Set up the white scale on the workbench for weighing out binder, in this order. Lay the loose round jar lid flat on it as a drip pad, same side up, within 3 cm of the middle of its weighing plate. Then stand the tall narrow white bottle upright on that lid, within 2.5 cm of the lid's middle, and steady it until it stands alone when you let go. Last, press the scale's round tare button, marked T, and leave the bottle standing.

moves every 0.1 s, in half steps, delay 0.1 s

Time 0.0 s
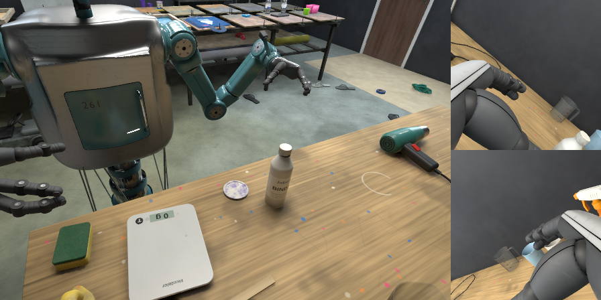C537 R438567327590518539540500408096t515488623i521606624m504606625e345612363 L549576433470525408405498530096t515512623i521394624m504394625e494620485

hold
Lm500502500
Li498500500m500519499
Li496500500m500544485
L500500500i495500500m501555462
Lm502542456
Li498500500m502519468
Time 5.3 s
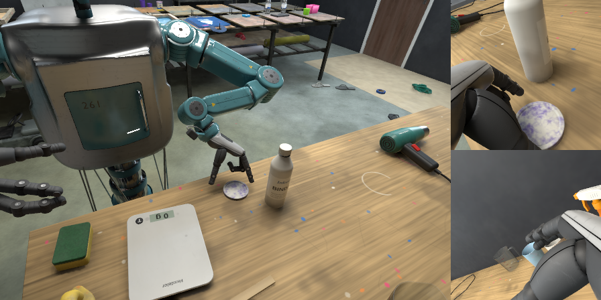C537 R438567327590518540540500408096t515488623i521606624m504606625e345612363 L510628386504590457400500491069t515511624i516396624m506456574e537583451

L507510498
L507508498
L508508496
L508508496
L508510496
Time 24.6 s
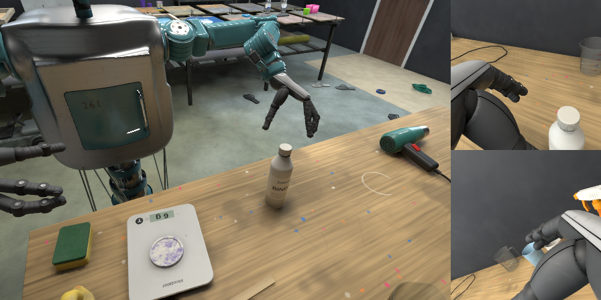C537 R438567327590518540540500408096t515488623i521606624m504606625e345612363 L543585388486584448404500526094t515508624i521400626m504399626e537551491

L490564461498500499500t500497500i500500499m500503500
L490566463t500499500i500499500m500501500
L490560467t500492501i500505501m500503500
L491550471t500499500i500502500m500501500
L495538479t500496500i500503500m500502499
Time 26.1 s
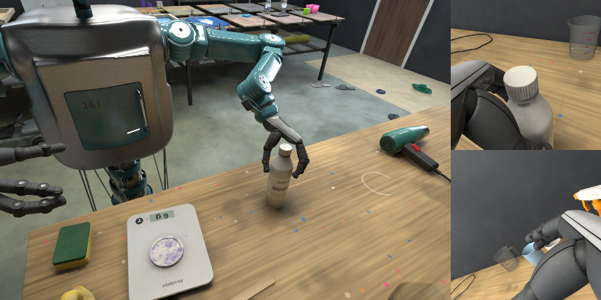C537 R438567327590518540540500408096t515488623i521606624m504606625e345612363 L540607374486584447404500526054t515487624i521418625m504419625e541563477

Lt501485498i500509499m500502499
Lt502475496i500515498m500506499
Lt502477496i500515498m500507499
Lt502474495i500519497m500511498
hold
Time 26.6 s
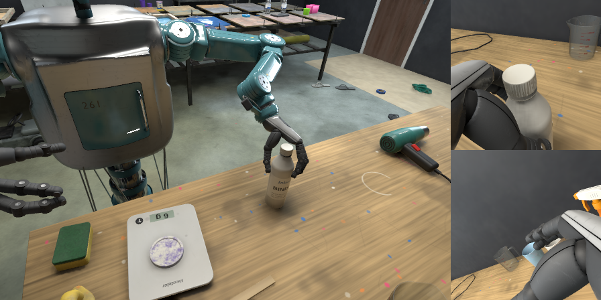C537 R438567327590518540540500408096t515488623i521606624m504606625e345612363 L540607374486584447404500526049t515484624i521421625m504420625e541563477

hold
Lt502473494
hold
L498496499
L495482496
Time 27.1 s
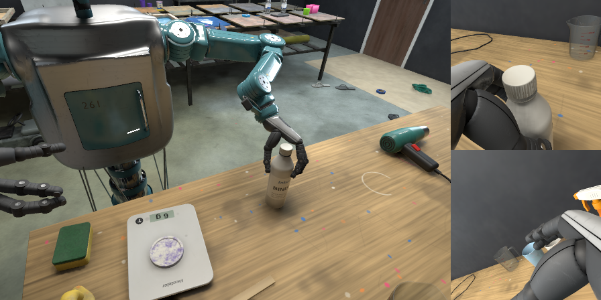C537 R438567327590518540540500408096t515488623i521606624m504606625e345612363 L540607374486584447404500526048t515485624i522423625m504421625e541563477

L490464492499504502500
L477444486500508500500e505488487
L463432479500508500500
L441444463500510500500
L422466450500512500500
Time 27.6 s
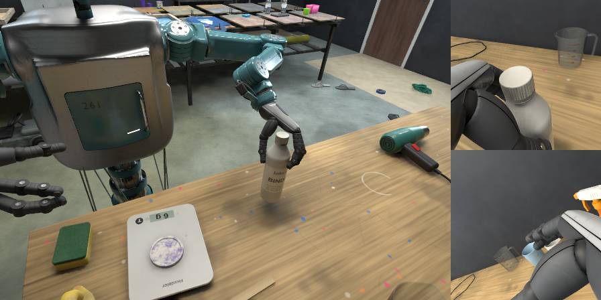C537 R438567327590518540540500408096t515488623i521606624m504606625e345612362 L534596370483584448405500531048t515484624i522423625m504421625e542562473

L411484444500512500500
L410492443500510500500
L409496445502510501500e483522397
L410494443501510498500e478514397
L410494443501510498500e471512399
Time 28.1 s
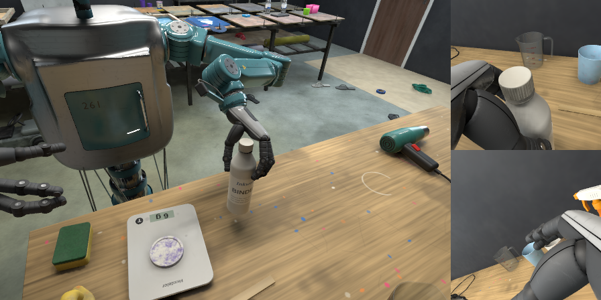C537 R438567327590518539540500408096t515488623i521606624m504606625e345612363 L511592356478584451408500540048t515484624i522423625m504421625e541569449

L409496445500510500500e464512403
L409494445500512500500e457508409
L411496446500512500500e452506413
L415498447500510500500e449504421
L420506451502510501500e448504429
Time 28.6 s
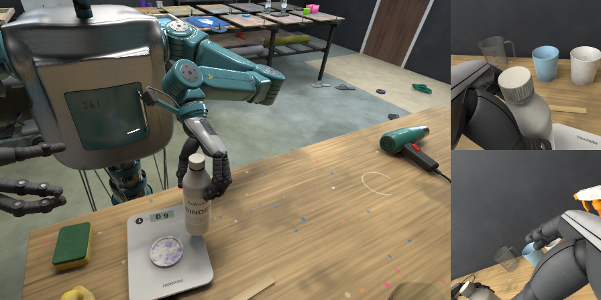C537 R438567327590518540540500408096t515488623i521606624m504606625e345612363 L489592342474585453412500548048t515484624i522423625m504421625e531572424

L433514460500508500500e456508449
L449522470500506500500e467512466
L467522480499506502500e481512483
L479518488
L491508495
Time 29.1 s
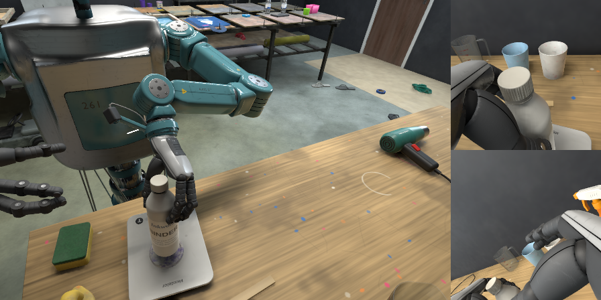C537 R438567327590518540540500408096t515488623i521606624m504606625e345612363 L473596332471585456416499554048t515484624i522423625m504421625e521574411

hold
hold
hold
L500502500501500498500
L499504502502500494500
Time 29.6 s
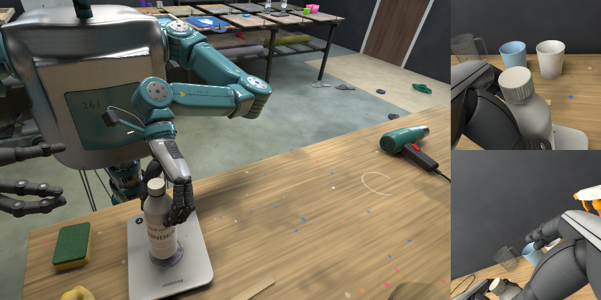C537 R438567327590518540540500408096t515488623i521606624m504606625e345612363 L472597331471585456416499555048t515484624i522423625m504421625e520575411

L499508502504500495500
L500508500
L500510500
L500510500
L502510501
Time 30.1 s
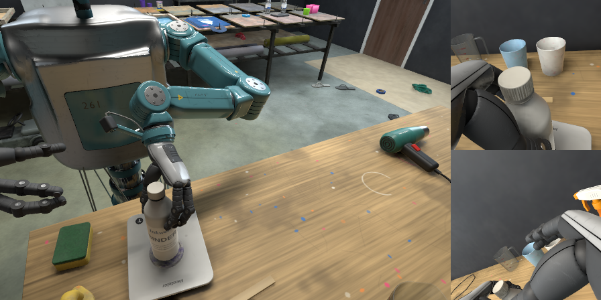C537 R438567327590518540540500408096t515488623i521606624m504606625e345612363 L472599331473586457416500555048t515484624i522423625m504421625e519575410

L502510501
L501512503
L500498500
Li497517497m501509499
hold
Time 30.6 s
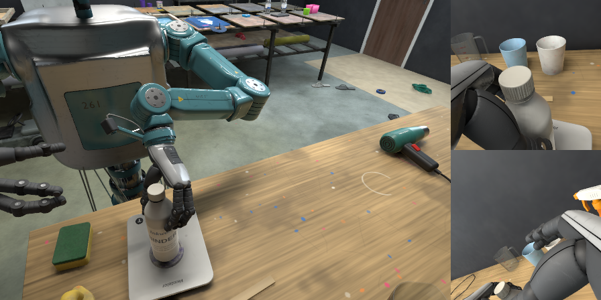C537 R438567327590518540540500408096t515488623i521606624m504606625e345612363 L472601332473586457416501555047t516484624i522423625m504421625e520576411

hold
hold
hold
hold
L499502502t501480497i500513498m501507499
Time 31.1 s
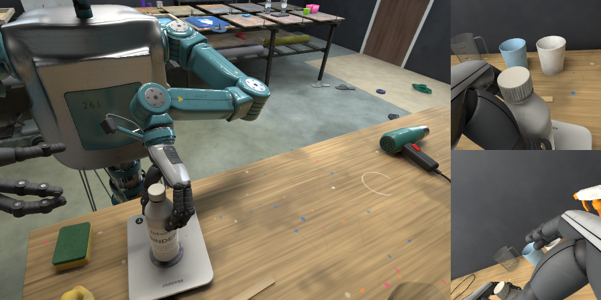C537 R438567327590518540540500408096t515488623i521606624m504606625e345612363 L472600331473586457416501555048t515484624i520423625m504421625e519576410

Lt500493499i500504499m500502499
Lt500501500i500499500m500499500
Lt500501500
Lt500501500i499498500m500498500
Lt500502500i499498500m500497500
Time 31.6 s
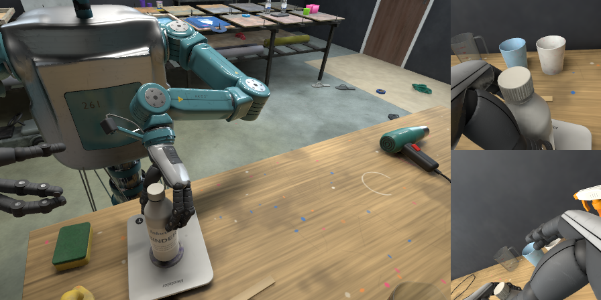C537 R438567327590518540540500408096t515488623i521606624m504606625e345612363 L472601332473586457416501555052t516487625i520421625m504420625e519576410

Lt500506500i500494500m500494500
Lt500511500i501488500m500490500
L501500498t500511500i501489500m500490500
Lt500507500m500494500
L500500500
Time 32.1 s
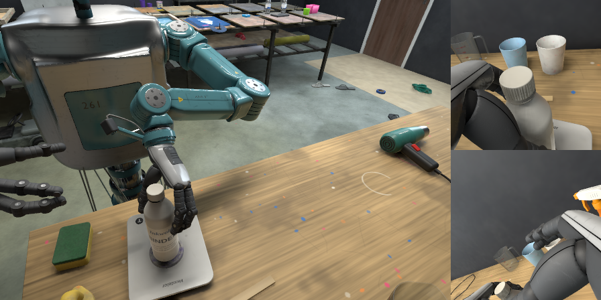C537 R438567327590518540540500408096t515488623i521606624m504606625e345612363 L472601331473586458416500555074t516497625i521409625m504408625e519576410

hold
hold
hold
L508496513t500505500i500495500m500495500
L517492529
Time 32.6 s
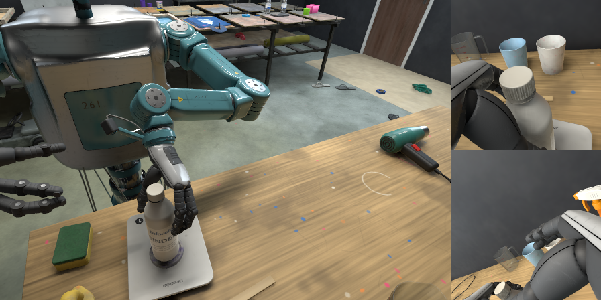C537 R438567327590518540540500408096t515488623i521606624m504606625e345612363 L472601332473586458416500555077t515499625i521408625m504408625e519576411

L531488546
L536488555t500501500
L534490554
L531490546e534490541
L522492533e525488532
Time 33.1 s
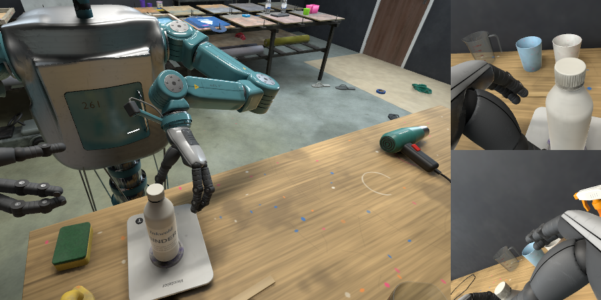C537 R438567327590518540540500408096t515488623i521606624m504606625e345612363 L480598344473586457416501555086t515504625i521403625m504403625e527576420

L516494522
L507498511
hold
hold
Li500499500
Lt517491501i501492498m500496500
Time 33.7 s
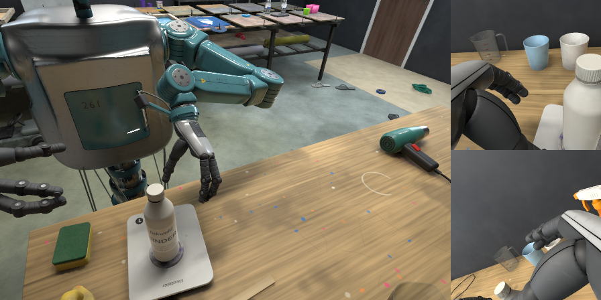C537 R438567327590518540540500408096t515488623i521606624m504606625e345612363 L483597348473586457416500555086t515504625i521403625m504403625e531574425

L500500500t546464495i503476490m500486499
Lt557436478i504465482m500467493
Lt538418459i504467479m500452480
Lt499423454m500466484
Lt480450469i502491492m500482488
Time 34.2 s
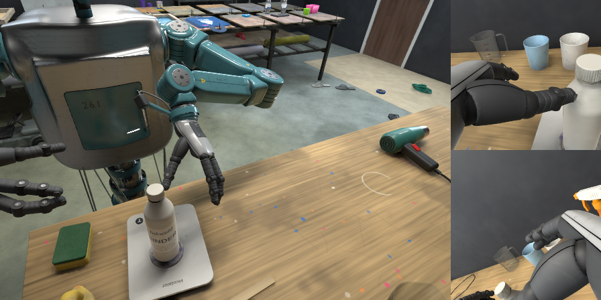C537 R438567327590518540540500408096t515488623i521606624m504606625e345612363 L483597348473586457416500555063t576447606i524369609m504370619e531574425

Lt485480488i501495495m500493493
Lt497499501i497508507m500503502
Lt496513509i491537524m499539518
Lt487527512i491570527m500588506
Lt475539507i495580514m502594470
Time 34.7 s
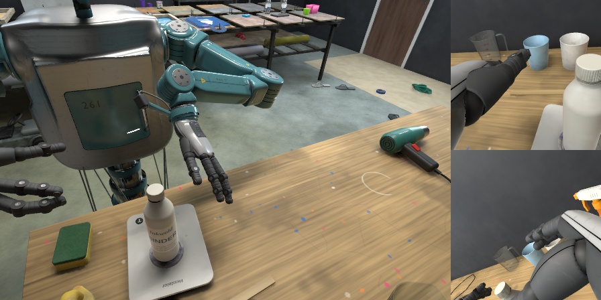C537 R438567327590518540540500408096t515488623i521606624m504606625e345612363 L483597348473586457416500555022t561403581i522371611m504361614e531574425

Lt468543495i499555502m503563450
Lt476531493
Lt486518494
Li500503499m500501496
L498502499t496503498i500504499
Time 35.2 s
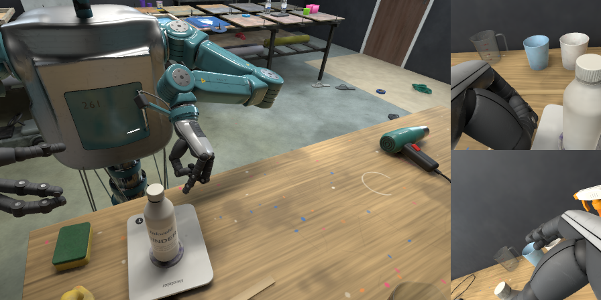C537 R438567327590518540540500408096t515488623i521606624m504606625e345612363 L483597348473586457416500555000t525452582i517448626m506456576e531574425

L487508502500502500500i500504499
L470518507500504500500
L450530510501508498500
L435542511503510499500t500501500
L424548512503512499500
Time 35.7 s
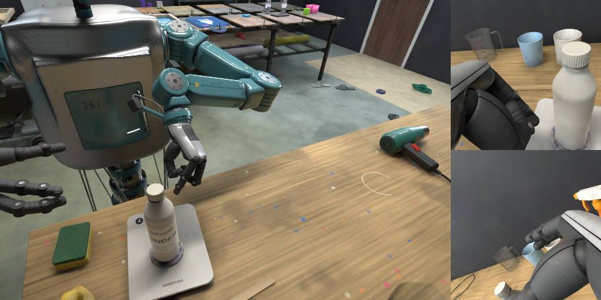C537 R438567327590518540540500408096t515488623i521606624m504606625e345612363 L477600349472587459418501557000t521455580i517452625m506457575e529577423

L421550513503512499500e461530465
L423552514503512499500e460528469
L431554510503512499500e462530476
L449554508501510498500e472528490
L468550506501508498500
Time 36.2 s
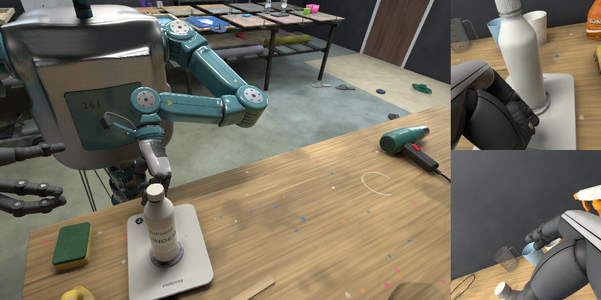C537 R438567327590518540540500408096t515488623i521606624m504606625e345612363 L457614352469588464424500566000t521456581i517452625m506457575e519585415

L484540505502506501500
L491528501502506501500
L498514499
L500504500
hold
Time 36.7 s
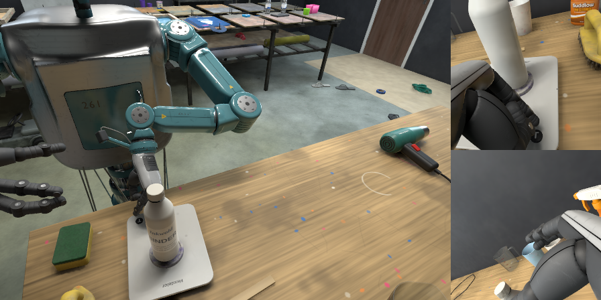C537 R438567327590518540540500408096t515488623i521606624m504606625e345612363 L452623353468588466428500570000t521456581i517452625m506457575e516590415

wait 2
L500502500
L500506500
L502512501
L502512501
L500512500
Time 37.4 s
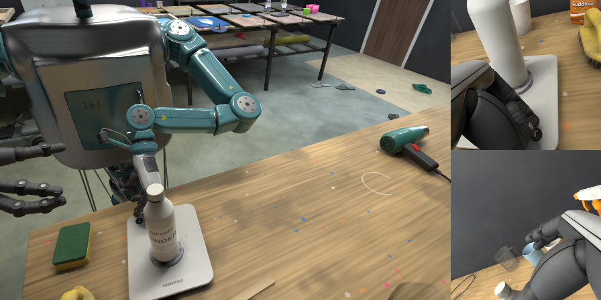C537 R438567327590518540540500408096t515488623i521606624m504606625e345612363 L452624353467588466428500570000t521456581i517452625m506457575e516590416

L500512500
L500512500
L500512500
L500512500
L500512500
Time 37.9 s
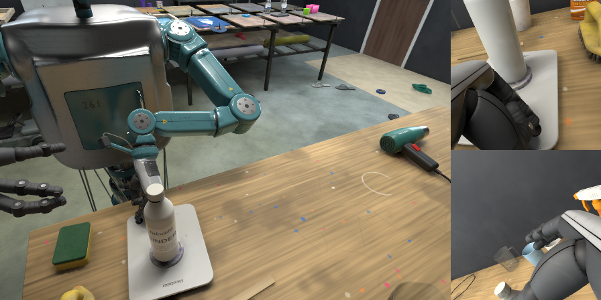C537 R438567327590518540540500408096t515488623i521606624m504606625e345612363 L452627354467588466428500570000t521456581i517452625m506457575e516592417

L500512500
L500512500
L500512500
L500500500
hold
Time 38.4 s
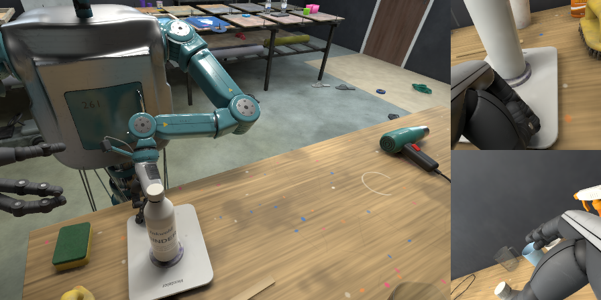C537 R438567327590518540540500408096t515488623i521606624m504606625e345612363 L452630353467588466428500569000t521456581i517453624m506457575e516593418

hold
Li500498501
hold
hold
L505486504
L513466506
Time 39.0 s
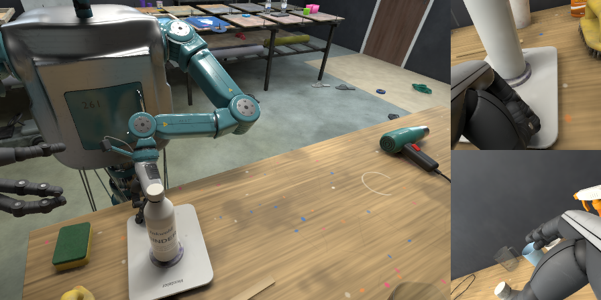C537 R438567327590518540540500408096t515488623i521606624m504606625e345612363 L452629354467588466428500570000t521456581i518453624m506457575e516593418

L524444510
L533432516i500499500
L544426519e540456514
L551426524e545450522
L557430526i499498501e546452533
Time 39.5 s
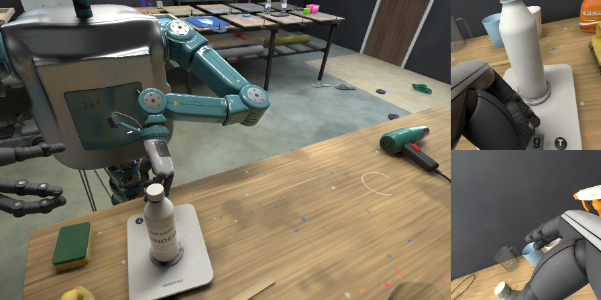C537 R438567327590518540540500408096t515488623i521606624m504606625e345612363 L461613358467588466428500570000t521456581i518454624m506457575e522586420

L555436525i499498501e542456538
L547448523
L538458517
L527470514
L518478508
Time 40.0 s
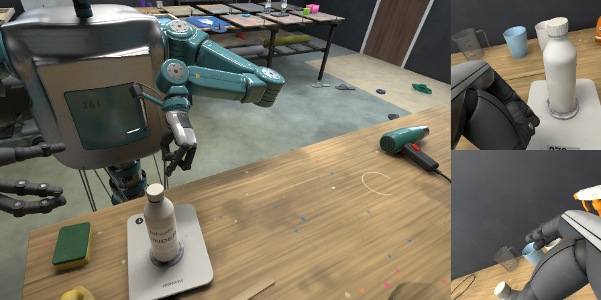C537 R438567327590518540540500408096t515488623i521606624m504606625e345612363 L472600363467588466428500570000t521456580i517453624m506457575e533576429

L509490503
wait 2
L500500500
Lt500499508i499490503m500500504
Lt498508529i499477505m499499520
Lt496532543i501454503m498471544
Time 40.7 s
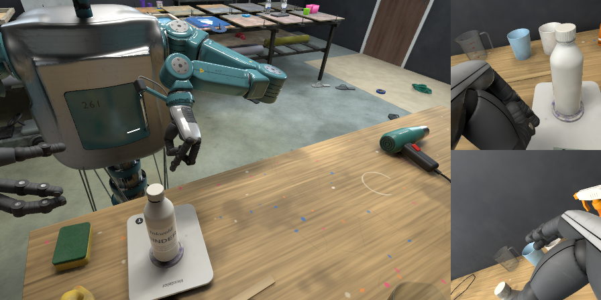C537 R438567327590518540540500408096t515488623i521606624m504606625e345612363 L475597364467588466428500570000t521456582i517451625m506457575e534574432

Lt495551534i504455499m498445545
Lt497546516i502465496m499447529
Lt498529500i503482496m500463508
Lt499512498i502492498m500482500
Lm500491499
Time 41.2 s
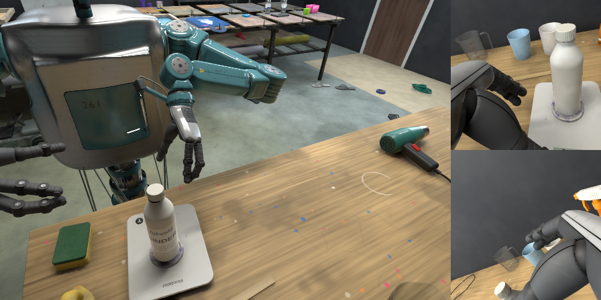C537 R438567327590518540540500408096t515488623i521606624m504606625e345612363 L475597364467588466428500570092t516507625i519398625m504402626e534574432

hold
Lt500501500
Lt500501500
hold
hold
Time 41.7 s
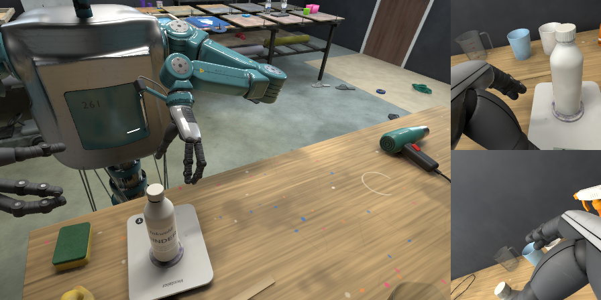C537 R438567327590518540540500408096t515488623i521606624m504606625e345612363 L475597364467588466428500570096t515512623i521396625m504394625e534574432

hold
hold
hold
hold
hold
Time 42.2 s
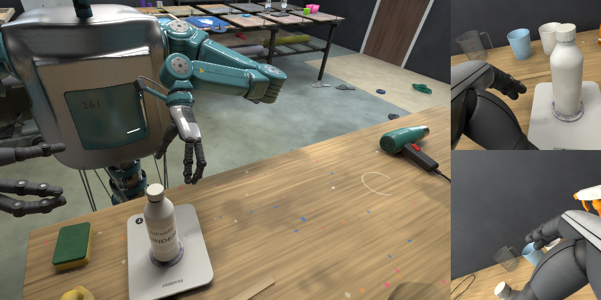C537 R438567327590518540540500408096t515488623i521606624m504606625e345612363 L475597364467588466428500570096t515512623i521396625m504394625e534574432

done
